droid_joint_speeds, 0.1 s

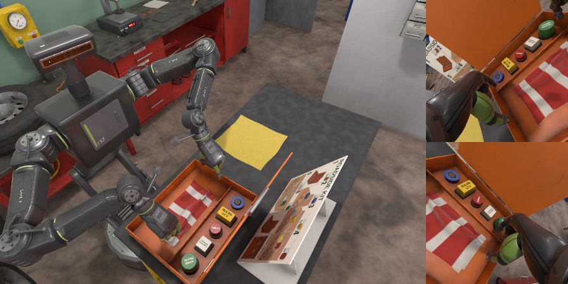R joints 82 41 -79 109 -115 84 -123, 487 -127 129, -19 -3 -98, 97 16 -20, 36, tips 15 12 125, 15 83 126, 6 43 74, -10 41 66, -21 39 59. L joints 118 43 -124 120 67 -56 75, 466 146 129, -8 2 -100, -98 17 8, 52, tips 15 -1 124, 15 -92 126, 6 -44 74, -10 -40 66, -22 -40 59. Torso joints 394. Base. Camera 863 -310 932, -43 53 -73, 81 59 -5

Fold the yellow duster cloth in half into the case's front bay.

[-0.10, 0.42, -0.02, 0.81, -0.58, -0.12, 0.41, 0.45, 0.000, 0.000, 0.000, 0.000, 0.000, 0.000, 0.000, 0.000, 0.000, 0.000, 0.000, 0.000, 0.000, 0.000, 0.000, -0.03, 0.22, -0.04, 0.28, -0.50, -0.02, 0.26, 0.45, 0.000, 0.000, 0.000, 0.000, 0.000, 0.000, 0.000, 0.000, 0.000, 0.000, 0.000, 0.000, 0.000, 0.000, 0.000, 0.000, 0.000, 0.000, 0.00]
